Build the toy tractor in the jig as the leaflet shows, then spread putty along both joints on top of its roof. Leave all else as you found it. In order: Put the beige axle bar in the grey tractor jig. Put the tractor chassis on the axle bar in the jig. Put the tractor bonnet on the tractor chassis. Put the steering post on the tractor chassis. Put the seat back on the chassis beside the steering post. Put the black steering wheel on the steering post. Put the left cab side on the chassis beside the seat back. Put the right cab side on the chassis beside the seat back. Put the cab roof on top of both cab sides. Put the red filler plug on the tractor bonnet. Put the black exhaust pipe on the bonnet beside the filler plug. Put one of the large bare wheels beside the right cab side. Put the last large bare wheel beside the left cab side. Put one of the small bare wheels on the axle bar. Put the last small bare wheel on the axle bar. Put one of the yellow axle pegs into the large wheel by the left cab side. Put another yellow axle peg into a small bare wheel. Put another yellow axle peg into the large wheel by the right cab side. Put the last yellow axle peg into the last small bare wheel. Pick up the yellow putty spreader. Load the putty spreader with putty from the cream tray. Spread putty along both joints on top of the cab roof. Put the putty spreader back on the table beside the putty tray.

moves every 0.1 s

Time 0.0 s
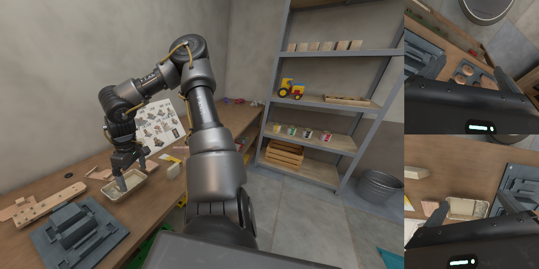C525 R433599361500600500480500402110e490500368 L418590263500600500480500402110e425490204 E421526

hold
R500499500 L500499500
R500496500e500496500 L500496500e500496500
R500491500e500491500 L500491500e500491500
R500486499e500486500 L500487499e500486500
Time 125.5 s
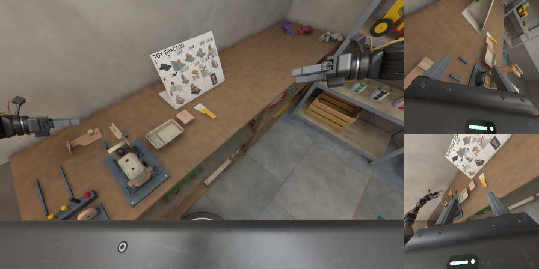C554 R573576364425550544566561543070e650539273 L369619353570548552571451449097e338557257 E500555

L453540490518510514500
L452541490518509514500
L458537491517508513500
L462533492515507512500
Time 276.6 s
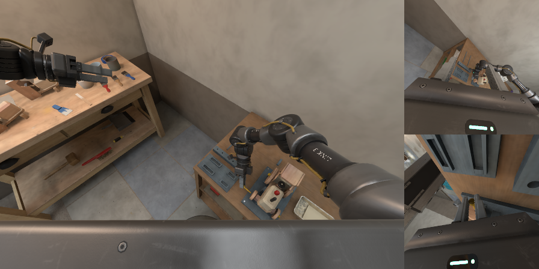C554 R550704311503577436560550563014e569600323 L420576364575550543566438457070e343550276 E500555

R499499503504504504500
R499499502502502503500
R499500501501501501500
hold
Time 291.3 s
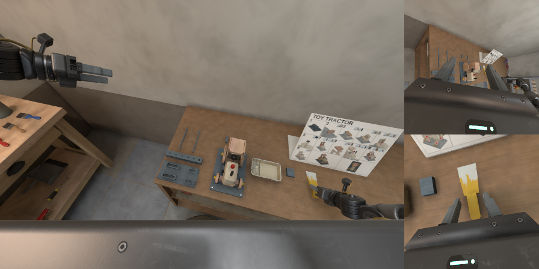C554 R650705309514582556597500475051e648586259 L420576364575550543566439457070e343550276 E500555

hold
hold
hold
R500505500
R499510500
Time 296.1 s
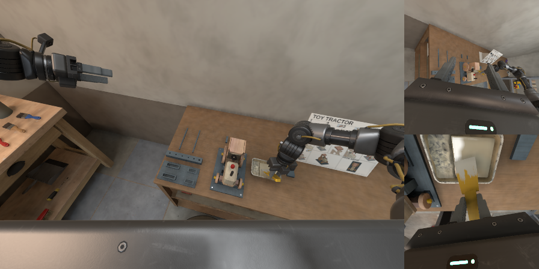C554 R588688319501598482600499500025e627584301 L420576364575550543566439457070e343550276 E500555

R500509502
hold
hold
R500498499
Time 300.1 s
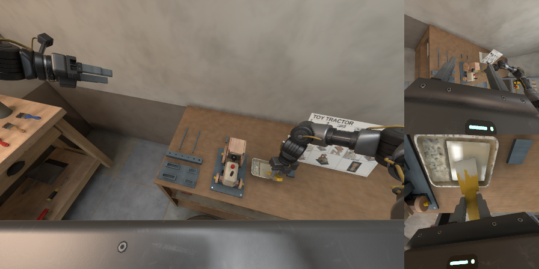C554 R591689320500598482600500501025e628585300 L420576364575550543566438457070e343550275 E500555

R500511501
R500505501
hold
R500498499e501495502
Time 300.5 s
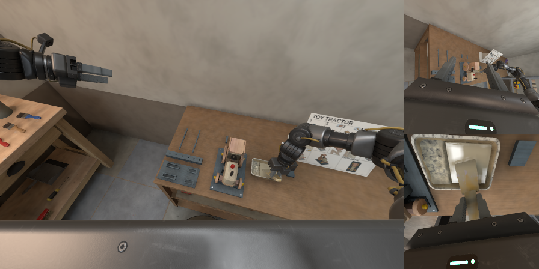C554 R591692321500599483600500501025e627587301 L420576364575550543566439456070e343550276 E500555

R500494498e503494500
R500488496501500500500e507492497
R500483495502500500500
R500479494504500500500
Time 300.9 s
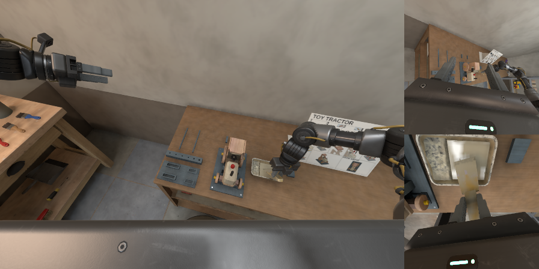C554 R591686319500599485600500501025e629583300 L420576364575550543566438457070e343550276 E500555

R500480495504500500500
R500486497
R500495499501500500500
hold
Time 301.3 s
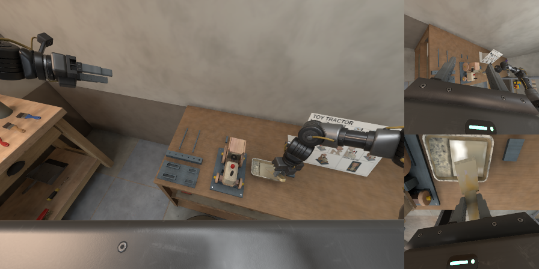C554 R591682318500599488600500501025e633580297 L420576364575550543566439456070e343550276 E500555

hold
hold
hold
R500493500
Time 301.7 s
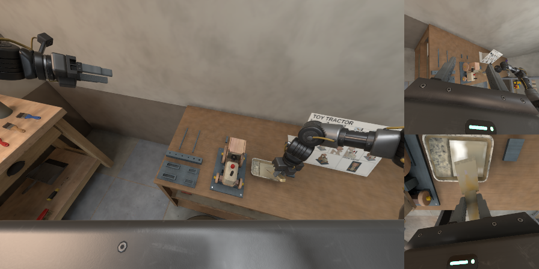C554 R591682318500599488600500501025e633580297 L420576364575550543566439457070e343550276 E500555

R500485500
R500471500
R498460501
R491452504500502500500e502468509
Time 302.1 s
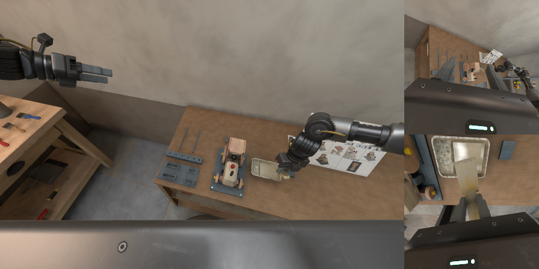C554 R590669318500599489600500500025e635575296 L420576364575550543566439457070e343550276 E500555

R482451508500503500500e493458521
R470454514500505500500e482456531
R461457518501506500500e473457536
R456460520501507500500e469463536
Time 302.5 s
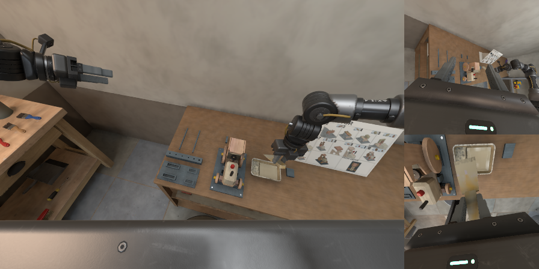C554 R578652324499600490600500493025e630559307 L420576364575550543566439457070e343550276 E500555

R454463522502508500500e464463534 Le500502500
R450470523502509500500e460472533
R447477524502509500500e455481532
R446488524502509500500e455494529
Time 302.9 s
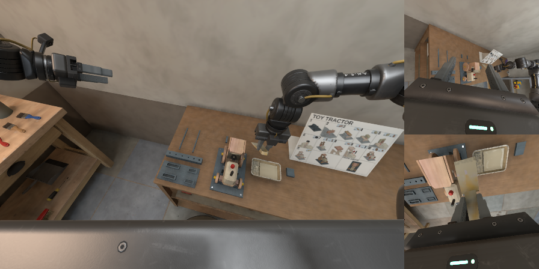C554 R558640334499600493598500481025e614547320 L420576364575550543566439456070e343550276 E500555

R450495523502508501500e457498525 Le500500499
R462501518502506501500
R475502512502504501500
R489508504
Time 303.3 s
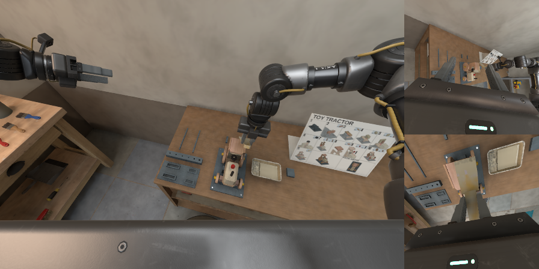C554 R544641340498600495596501473025e600547327 L420576364575550543566438457070e343550275 E500555

R497509501
R501507500
hold
hold
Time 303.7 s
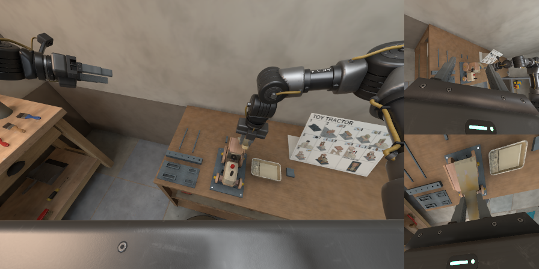C554 R544643340497600496596502473025e599549328 L420576364575550543566439457070e343550276 E500555

hold
hold
R501503501498500500500
R501506502496499501500
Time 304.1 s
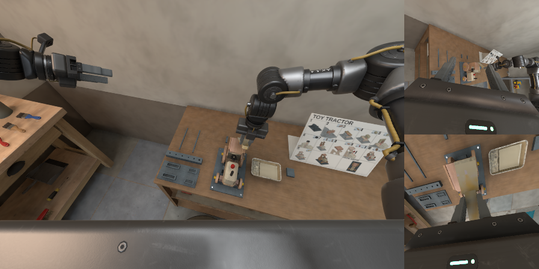C554 R544643340497600494596501473025e599549328 L420576364575550543566439456070e343550276 E500555

R500506501495499501500
R500504500496500501500
R499502495497500501500
R498502488497500501500
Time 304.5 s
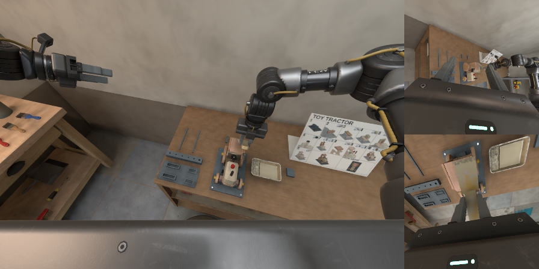C554 R544645340496599490597501474025e599551329 L420576364575550543566439457070e343550276 E500555

R497502484
R497502484
R497502485
R496502485
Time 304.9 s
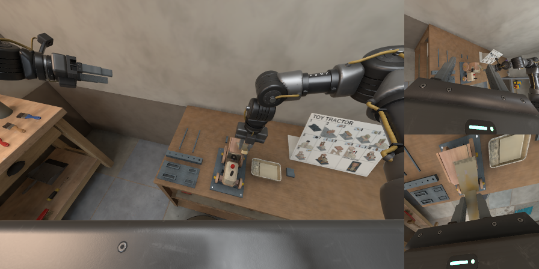C554 R542645335496599490597501474025e599551328 L420576364575550543566439457070e343550276 E500555

R496502484
R496502484
R496502484497500501500
R496502484
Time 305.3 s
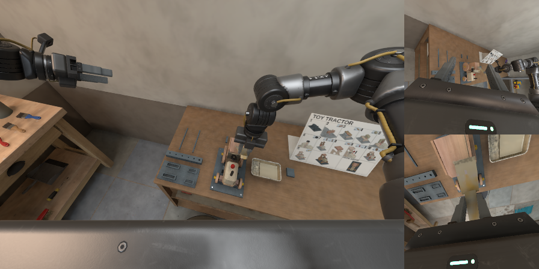C554 R541644329496599489596501474025e599552329 L420576364575550543566438456070e343550276 E500555

R497502484
R497502486
R499502495
R501502505
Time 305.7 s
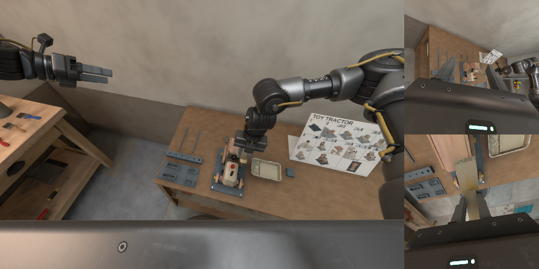C554 R540645325496599489596501474025e598553329 L420576364575550543566439456070e343550276 E500555

R503502511
R504502512498500501500
R504502513e501496500
R504503514e500497500
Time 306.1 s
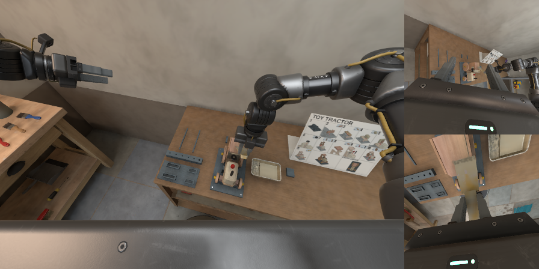C554 R541645330495599487597501474025e599553329 L420576365575550543566439456070e343551276 E500555

R504503514499500500500
R505503513
R505502513
R505502514
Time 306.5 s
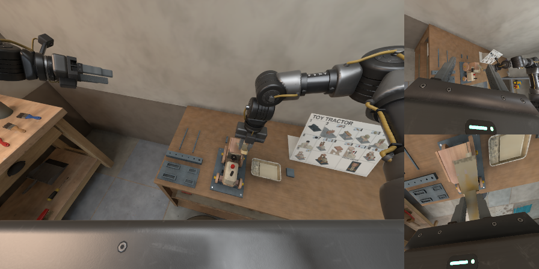C554 R543645335496599487597501474025e599552329 L420576364575550543566439456070e343550276 E500555

R504502514
R504502513499500501500
R504502513
R504502512
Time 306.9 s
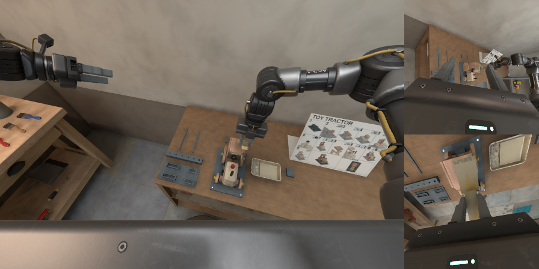C554 R544645341495599486597501474025e599551329 L420576364575550543566439456070e343550276 E500555

R501503503499500500500
R499503493
R497503486
R497502484498500501500
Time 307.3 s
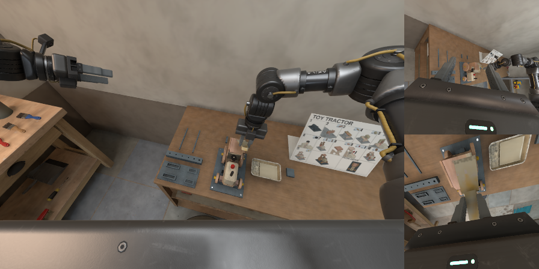C554 R544645339496599487597501474025e599551328 L420576364575550543566438457070e343550276 E500555

R496502483
R496502483
R496502484
R497502484497500500500
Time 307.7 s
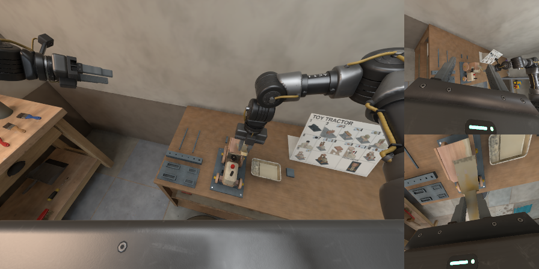C554 R542645333495599487597501474025e599552328 L420576364575550543566439456070e343550276 E500555

R497502484
R496502483
R496502483498500501500
R496502484
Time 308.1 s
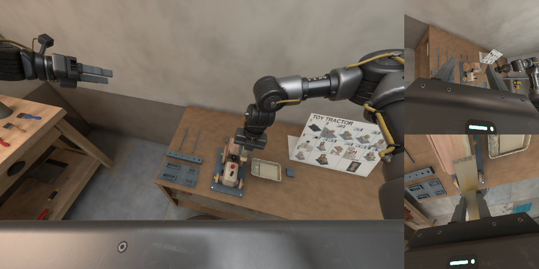C554 R540645327495599486597501474025e599553329 L420576364575550543566439456070e343550276 E500555

R496502484
R496501484
R497496486500500500500
R498491490501500500500e499491501
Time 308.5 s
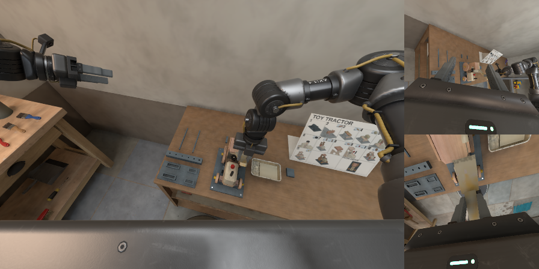C554 R539644321495599486597501474025e598554328 L420576364575550543566438457070e343550276 E500555

R499492495502500500500
hold
hold
hold
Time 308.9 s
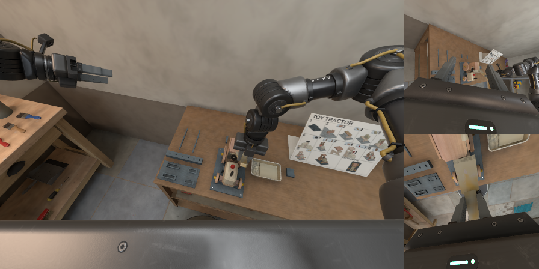C554 R539643320495599487597501474025e598551329 L420576364575550543566439457070e343550276 E500555

hold
R500499500
R500496500
R500492500
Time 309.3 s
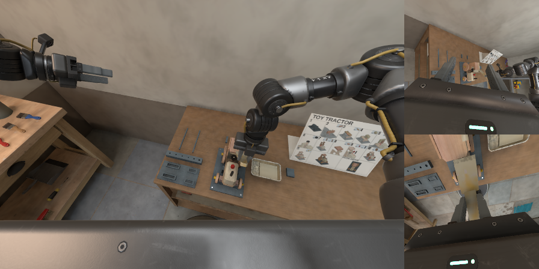C554 R539642320495599487597501474025e598551329 L420576364575550543566439457070e343550276 E500555

R503491500500502500500
R507493502500507500500
R515497504500513500500
R524499507500521500500
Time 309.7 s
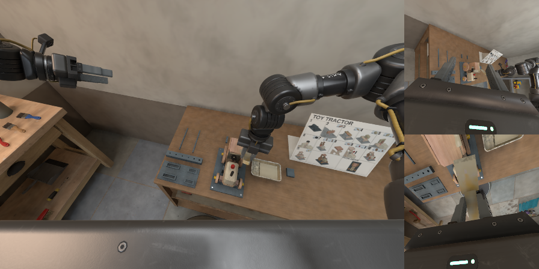C554 R543639321494599488593501462025e602549327 L420576364575550543566438457070e343550276 E500555

R530500508500525501500
R533500508500528501500
R533501508500528501500
R533500509500528501500
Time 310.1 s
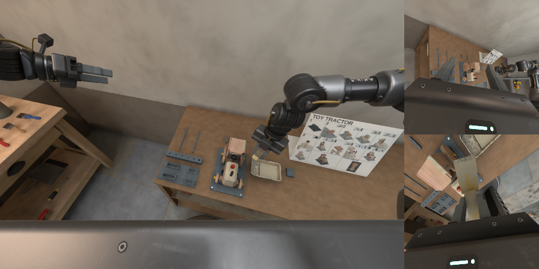C554 R555640325488599491571502430025e617550318 L420576364575550543566439456070e343550276 E500555

R533503509500529501500e534502473
R533509509499530502500e532505472
R533520509498529502500
R534532510498529503500
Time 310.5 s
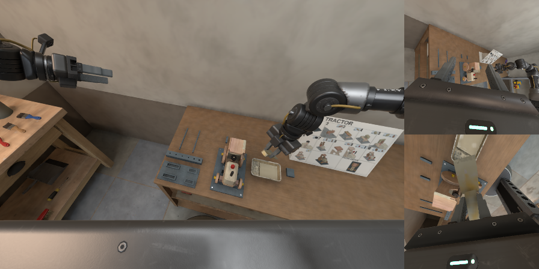C554 R569645329483598495537502407025e630553307 L420576364575550543566439456070e343550276 E500555

R533541509498528503500
R530544508498526503500
R524545507498521502500
R516546504499514501500
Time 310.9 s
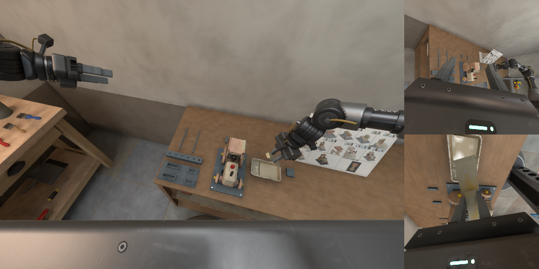C554 R580663332478598498505499400025e636564299 L420576364575550543566439457070e342550276 E500555

R508546502500508501500e496523500
R502543501
R500536500
R500524500
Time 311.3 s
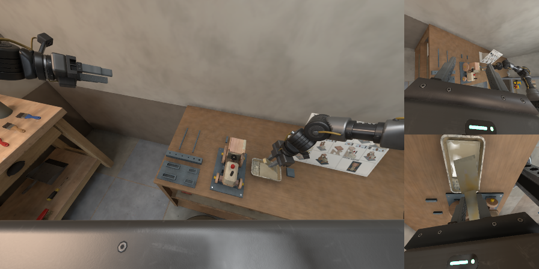C554 R581678332477597499500499400025e634572299 L420576364575550543566438457070e343550276 E500555

R500514500
hold
hold
hold
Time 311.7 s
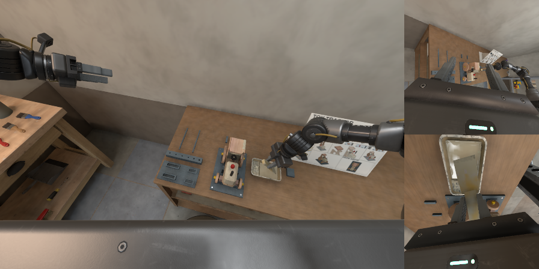C554 R581681332477597500500500400025e633574300 L420576364575550543566439457070e343550276 E500555

hold
hold
hold
R501510499500500499500
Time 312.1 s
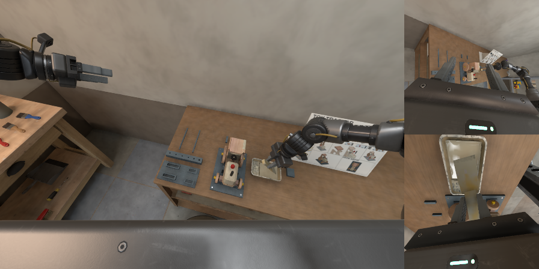C554 R581681332477597500500500400025e633574300 L420576364575550543566439457070e343550276 E500555

R502520500
R502525500499500498500
R501522501
R501517500
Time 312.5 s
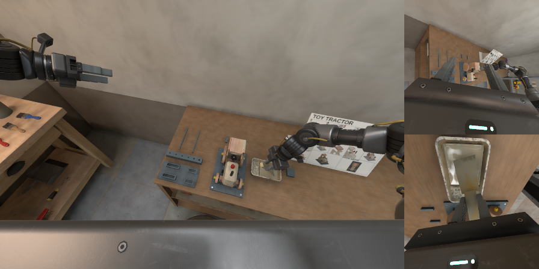C554 R582690332479598498500498400025e629579301 L420576364575550543566439457070e343550276 E500555

R502511499501500499500
R502505500
hold
R499498500
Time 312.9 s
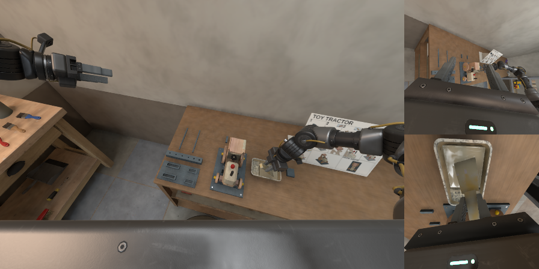C554 R582692332480598499500499400025e629581302 L420576364575550543566439456070e343550276 E500555

R498494500
R496488500500500499500
R495483500500500498500
R494479500500500497500
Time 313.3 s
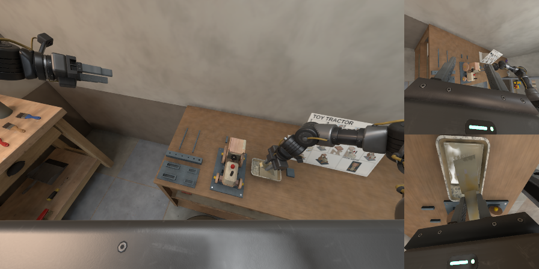C554 R581687332482598500500500400025e629579302 L420576364575550543566439457070e343550276 E500555

R495480500499500496500e498486508
R497487500
R499495500
hold
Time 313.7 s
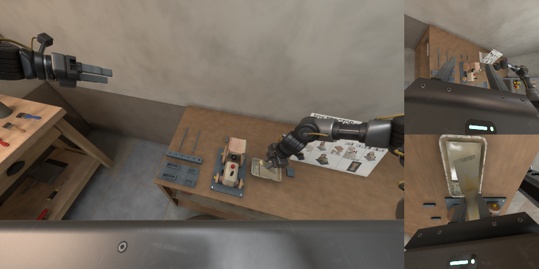C554 R580683332485599499500499400025e629575304 L420576364575550543566438457070e343550276 E500555

hold
hold
hold
R499496499
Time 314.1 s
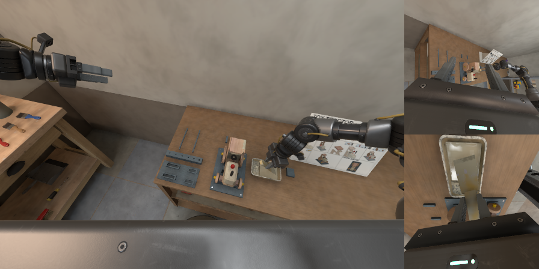C554 R580683332485599499500499400025e629575304 L420576364575550543566439457070e343550276 E500555

R499493500
R497492502501497500500
R493493504501493501500
R485486508502486503500
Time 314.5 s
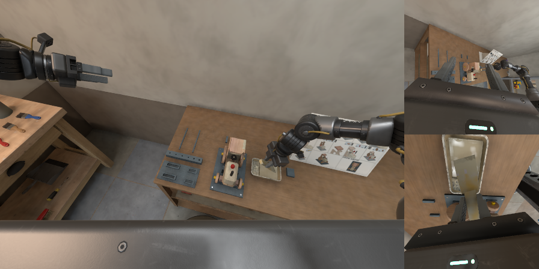C554 R578680333484599499506500400025e629574304 L420576364575550543566439456070e343550276 E500555

R478478512503479505500
R474468512504474505500
R472462510504473503500
R473456506504473502500e489472516
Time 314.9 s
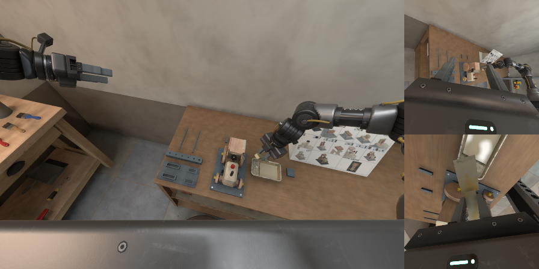C554 R569669337479598498536506407025e626568308 L420576364575550543566439457070e343550276 E500555

R473453503504472500500e487468517
R473451499504471499500e484466518
R472453496503471497500
R472457493503472495500
